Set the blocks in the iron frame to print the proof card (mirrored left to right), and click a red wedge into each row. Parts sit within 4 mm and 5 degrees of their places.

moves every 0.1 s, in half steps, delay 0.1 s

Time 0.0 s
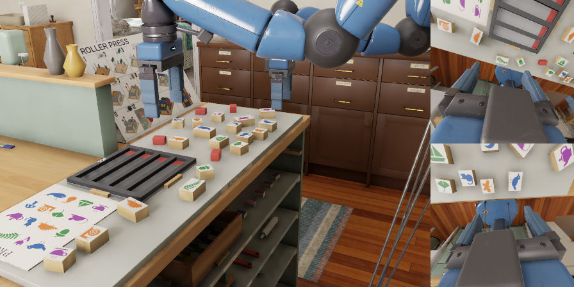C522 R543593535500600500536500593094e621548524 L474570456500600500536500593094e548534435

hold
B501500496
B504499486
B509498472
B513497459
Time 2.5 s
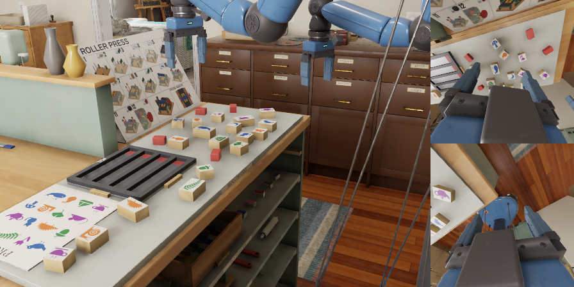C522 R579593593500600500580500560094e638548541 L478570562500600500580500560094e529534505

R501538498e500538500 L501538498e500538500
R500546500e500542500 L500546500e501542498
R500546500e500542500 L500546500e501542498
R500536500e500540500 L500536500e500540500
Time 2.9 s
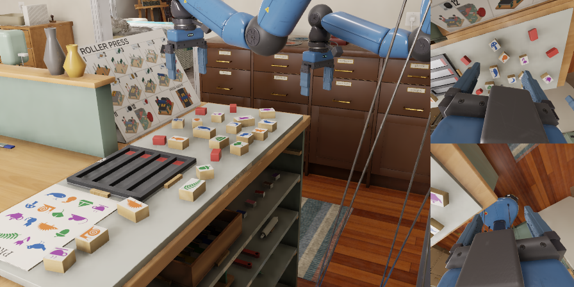C522 R579602592500600500580500560094e638555541 L478579562500600500580500560094e529542505

R500518500e499528502 L500518500e499526502
hold
hold
hold
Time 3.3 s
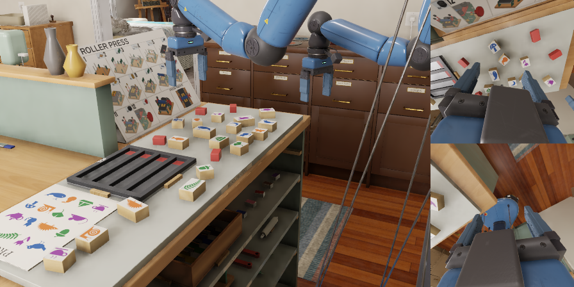C522 R579606593500600500580500560094e638561541 L478582562500600500580500560094e529547505

hold
L500502500
R507490497 L505514496500498500500
R517478493 L516526492500496500460
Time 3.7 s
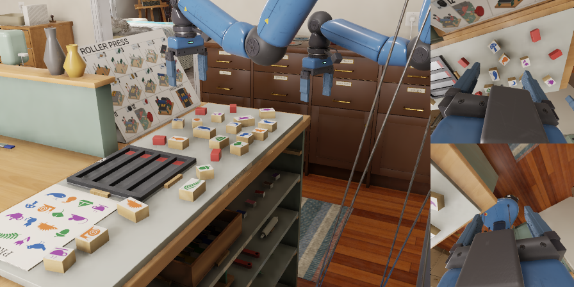C522 R579605592500600500580500560094e638561541 L478583562500600500580500560094e529547505

R544466483 L537540480500492500460
R574460472 L559550466500484500460
R601468462 L581556452500478500500
R614482454 L596556445500476500500
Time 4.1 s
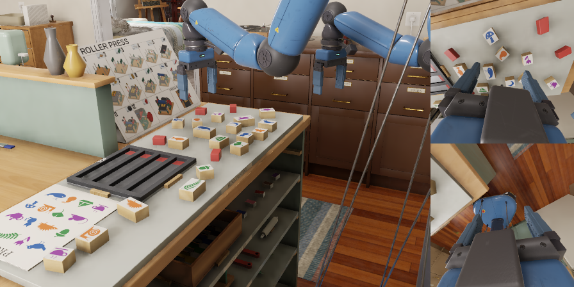C522 R591598588500600500580500560094e644562536 L488593556500600500574500567087e536553499

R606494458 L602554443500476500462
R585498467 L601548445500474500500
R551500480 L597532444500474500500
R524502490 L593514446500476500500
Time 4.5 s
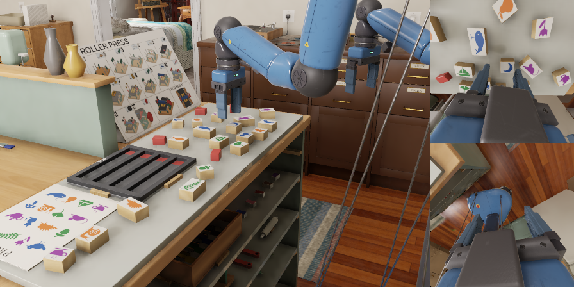C522 R612596580499600500580501560094e658561520 L510604544499600500560501580054e552561481

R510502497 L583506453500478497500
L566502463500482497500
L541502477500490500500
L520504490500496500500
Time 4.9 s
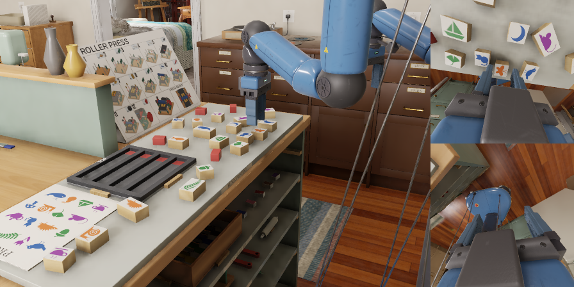C522 R614597579500600500580500560094e659560517 L527605534499600500547500588042e563562466

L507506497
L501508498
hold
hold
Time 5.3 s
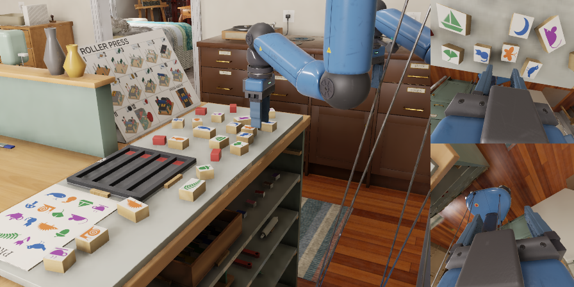C522 R614597579500600500580500560094e659560517 L528606533500600500546500589042e564562463

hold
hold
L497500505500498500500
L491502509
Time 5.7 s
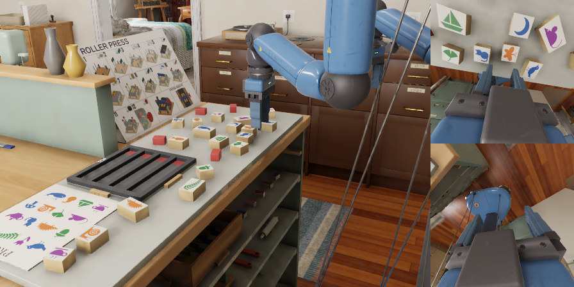C522 R614597579500600500580500560094e659560517 L528606533500600500546500589042e564562463

L485506514500498500500
L479510519500498500500
L477510523500496500500
L478508521
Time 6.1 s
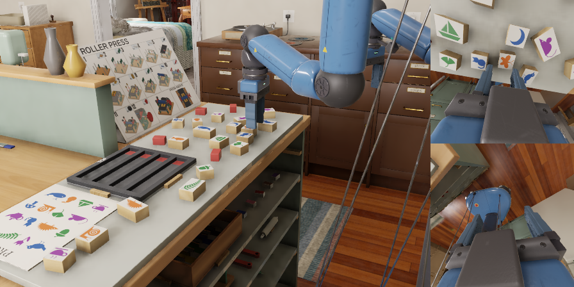C522 R614597579500600500580500560094e659560517 L525608537500600500544500590042e562562467

L482506514500498500500
L490506507
L498514503
L500522500500500500482
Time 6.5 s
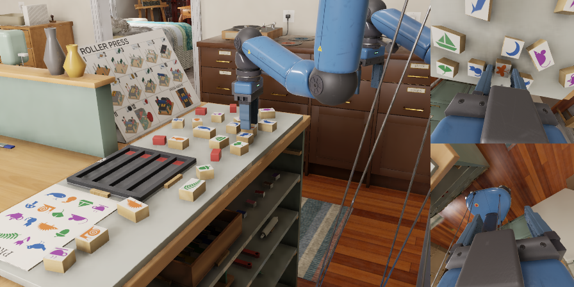C522 R614597579500600500580500560094e659560517 L521610540500600500543500590042e560562471

L500516500
hold
L500500500
hold
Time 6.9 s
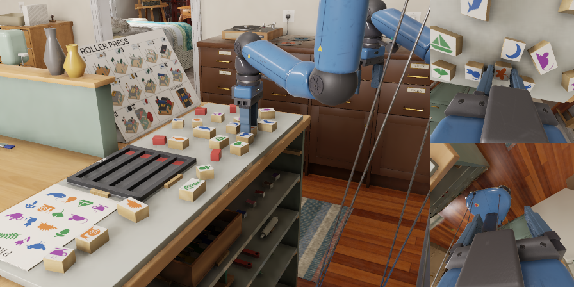C522 R614597579500600500580500560094e659560517 L521613540500600500543500590034e560562471

hold
L500498500
L500490500
L497478498500498500500
L482464487500492500500
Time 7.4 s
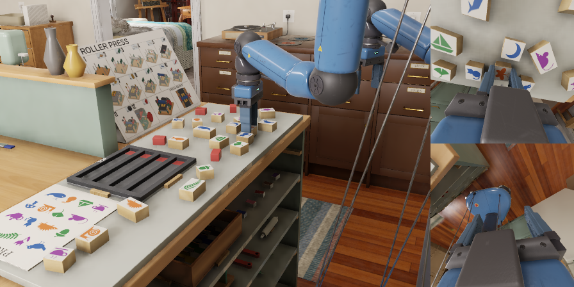C522 R614597579500600500580500560094e659560517 L521612540500600500543500590033e560562471

L463458473500482500500
L435468456500470500500
L413482440500462500500
L400492431500456500500
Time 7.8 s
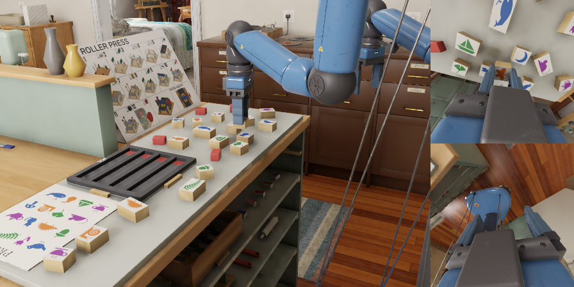C522 R614597579500600500580500560094e659560517 L513604534500600500530500595033e559562471

L395496427499452502500
L391500425499450502500
L391500425499450502500
L391500425497450500500
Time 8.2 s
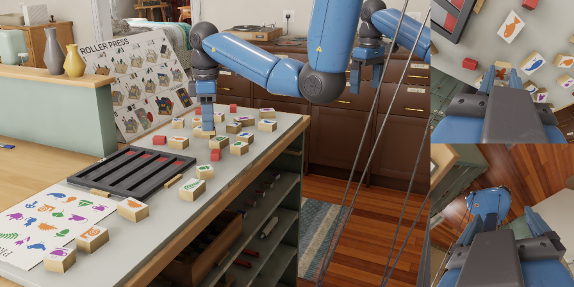C522 R614597579500600500580500560094e659560517 L490603518501600501495499600033e554562473

L389500425497450500500
L389500425499450502500
L391498425499452502500
L391498425499452502500
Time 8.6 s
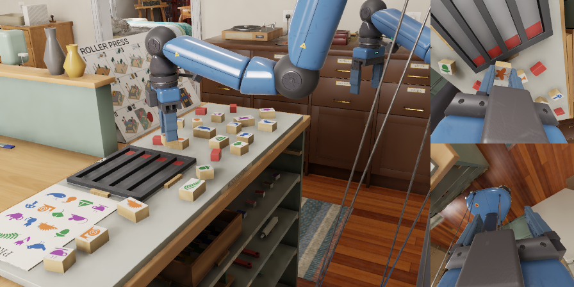C522 R614597579500600500580500560094e659560517 L466603502501600500458500591033e540559475

L390498426499450502500
L390498426499450502500
L395500427499452502500
L409506438499460502500
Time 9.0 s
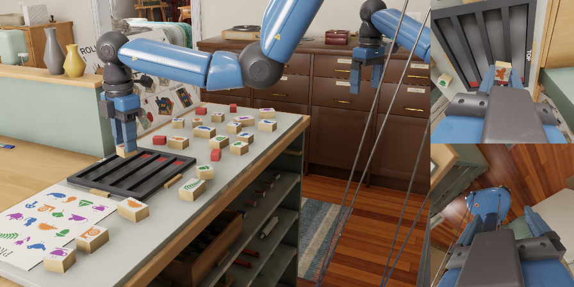C522 R614597579500600500580500560094e659560517 L442603485501600500428500569033e520552474

L427512450499468502500
L455514470499478502500
L478514487499490502500
L492510497
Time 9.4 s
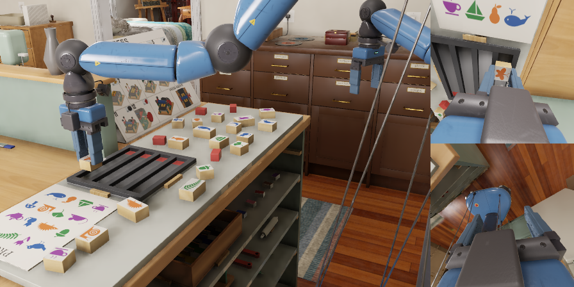C522 R614597579500600500580500560094e659560517 L427605474501600500413501549033e506543470

L499506502
hold
hold
hold
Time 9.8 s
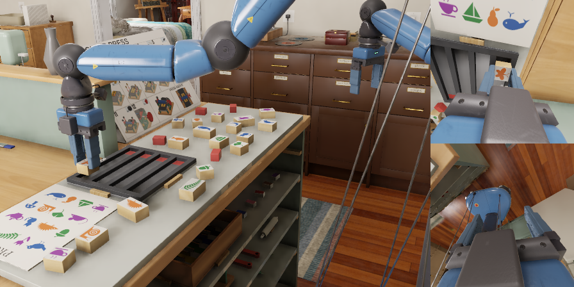C522 R614597579500600500580500560094e659560517 L426607474500600500412500548033e505542470

L498506499500498500500
L500514497
L499516494
L497516493
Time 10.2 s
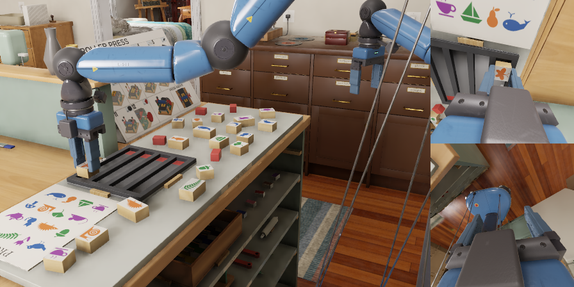C522 R614597579500600500580500560094e659560517 L425609473500600500412500547033e505542470

L496510492
L496504492502500501510
L496502495502500501506
hold
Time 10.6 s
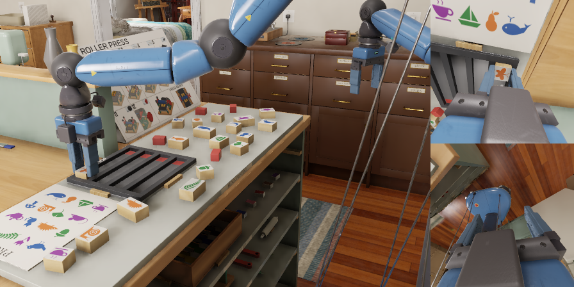C522 R614597579500600500580500560094e659560517 L425611472500600500412500547033e504541469

hold
hold
hold
L503496500
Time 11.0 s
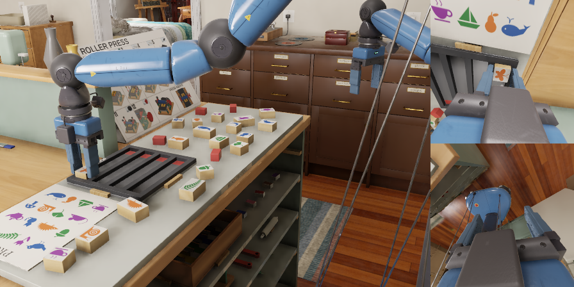C522 R614597579500600500580500560094e659560517 L424612472500600500412500547039e503541469

L503488500
L502480501
L500472500
L504470498498500499506
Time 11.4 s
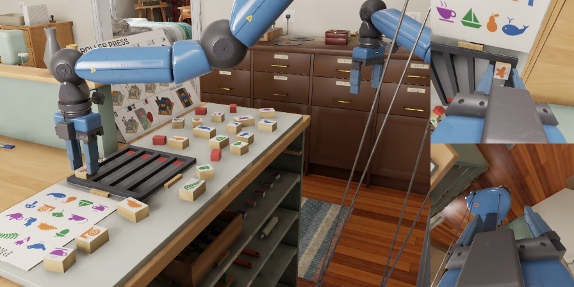C522 R614597579500600500580500560094e659560517 L425608472500600500412500547039e504541469

L519478494
L537492490
L566498481500498500500
L589500472
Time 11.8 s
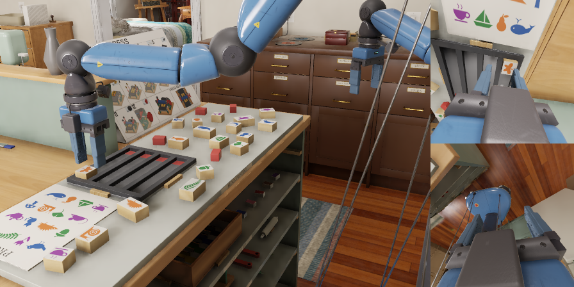C522 R614597579500600500580500560094e659560517 L430605470500600500412500547045e509545469

L604500468
L609500468500498500500
L612502467
L612502467501498498500
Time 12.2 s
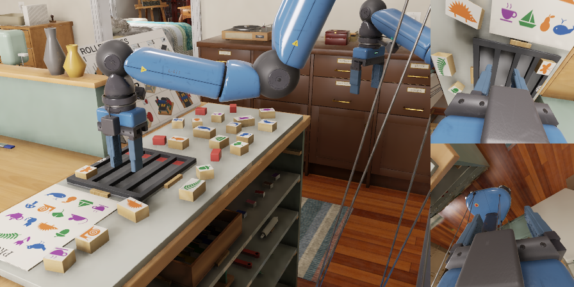C522 R614597579500600500580500560094e659560517 L453605463499600500411499546045e530556467

L609502468
L607502468498498499500
L593502473498498499500
L574502479
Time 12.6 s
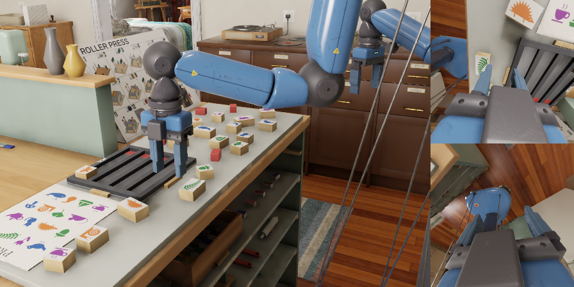C522 R614597579500600500580500560094e659560517 L477605456499600500411499545045e552562466

L547504487
L520506492
L505506496
L501506498
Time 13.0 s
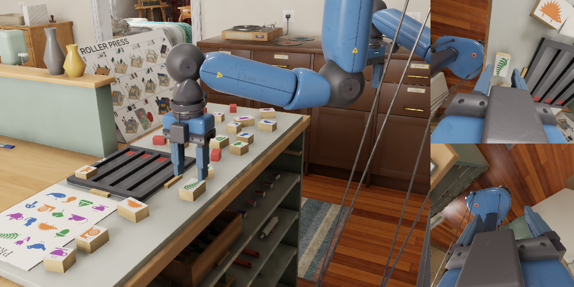C522 R614597579500600500580500560094e659560517 L486606453499600500410500545045e563562468

L500504500500498500500
hold
hold
L503510500
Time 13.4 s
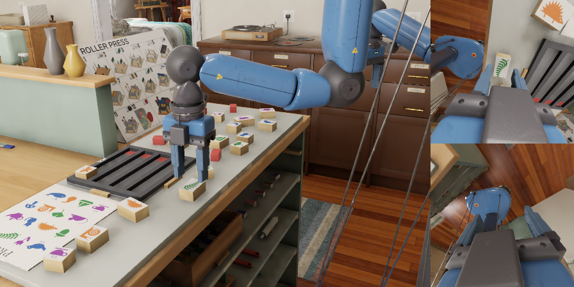C522 R614597579500600500580500560094e659560517 L486606453500600500410500544045e563562468

L501524498
L500530500
L500528500500498500479
L502516501
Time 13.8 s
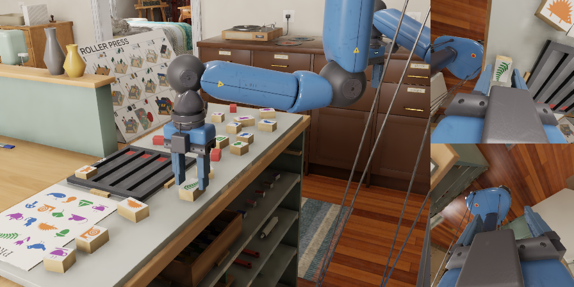C522 R614597579500600500580500560094e659560517 L486611453500600500410500544045e564562468

L500504500500500500500
L500500500
hold
hold
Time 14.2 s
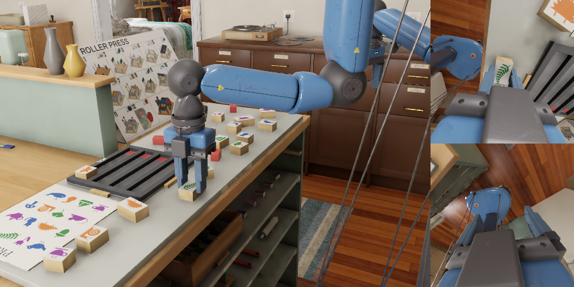C522 R614597579500600500580500560094e659560517 L486613453500600500410500543033e564562468

L500498500
L499490502500506500500
L492478504500514500500
L480464510500530500500
L468456517500550500500
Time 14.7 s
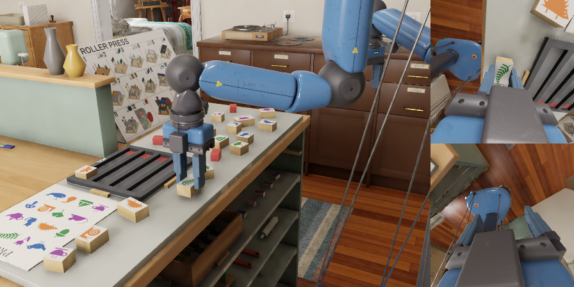C522 R614597579500600500580500560094e659560517 L485610454500600500414500550033e563562468

L459466523500568500500
L451480527501580498500
L447492529501586498500
L447498529500588500500
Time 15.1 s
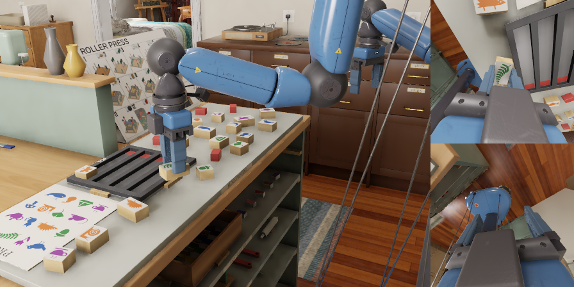C522 R614597579500600500580500560094e659560517 L475603459500600500452500588033e554562467

L449500530500586503500
L449498530502586501500
L450498528500588500500
L449498527500588500500
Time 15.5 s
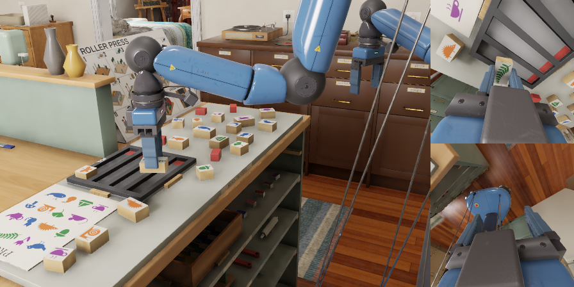C522 R614597579500600500580500560094e659560517 L463603466500600500517500599033e543560467

L447500529500588500500
L447500529502586501500
L449498530500586503500
L450498528500588503500
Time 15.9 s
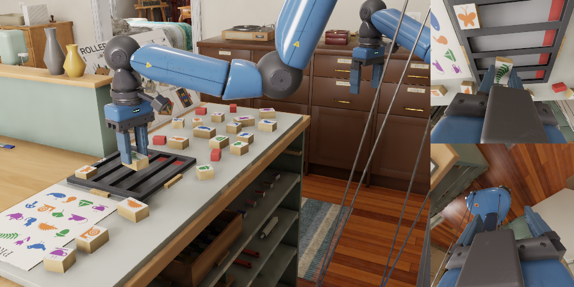C522 R614597579500600500580500560094e659560517 L452603472500600500575500566033e532557469

L450498528500588500500
L447498529500588500500
L447498529500586500500
L450500528502584501500
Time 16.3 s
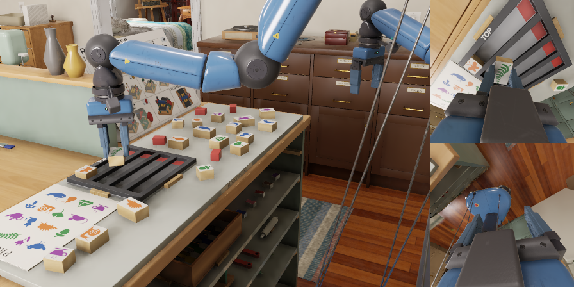C522 R614597579500600500580500560094e659560517 L440603479501600500600499505033e521552471

L458498524500572503500
L467498518500558503500
L480504510500536500500
L491512506500516500500
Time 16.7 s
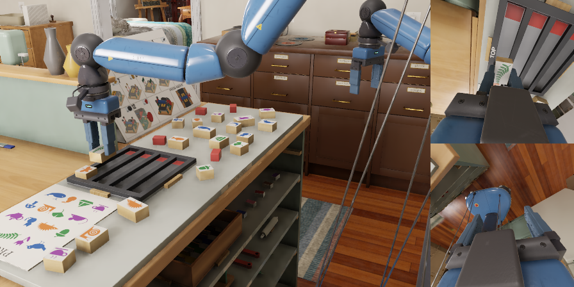C522 R614597579500600500580500560094e659560517 L432603484500600500590500456033e512547474

L496516502500506500500
L500514500500502500500
L501510498
L501508498
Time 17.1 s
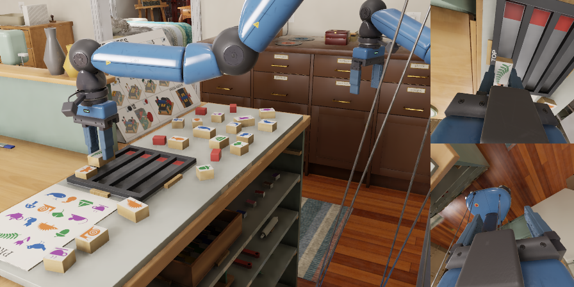C522 R614597579500600500580500560094e659560517 L431607484500600500588500452033e510545474

hold
hold
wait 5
L501504498
L502510497
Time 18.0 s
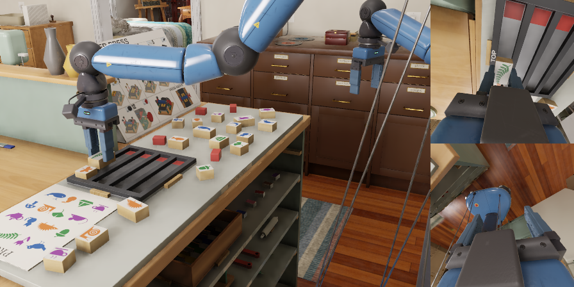C522 R614597579500600500580500560094e659560517 L431607484500600500588500452033e510546474

L501514496
L497516493
L497512490
L497504490500500500510
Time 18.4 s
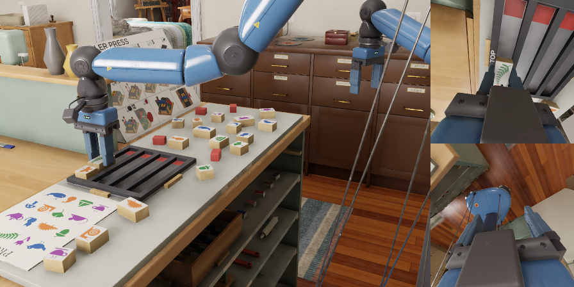C522 R614597579500600500580500560094e659560517 L431610483500600500588500452033e510545474

L499500494500500500506
hold
hold
hold
